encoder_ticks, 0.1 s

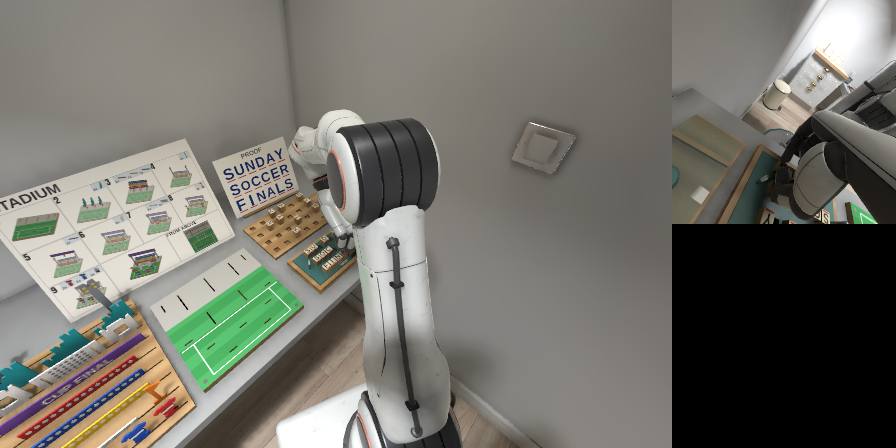R joints 6 24 97 -54 115 119, 491 -124 31, -1 0 -100, -93 -37 1, 3, tips 25 50 155, 26 83 157, 9 64 89, -14 61 79, -31 59 72. Torso joints 370. Camera 17 125 637, 66 -27 -70, -38 -92 0
2113,2316,3150,1433,3354,3399,3,25,50,155,26,83,157,9,64,89,-14,61,79,-31,59,72,370

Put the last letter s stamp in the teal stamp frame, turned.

2113,2316,3150,1433,3354,3399,7,25,47,155,26,86,157,9,64,89,-14,62,79,-30,59,73,370
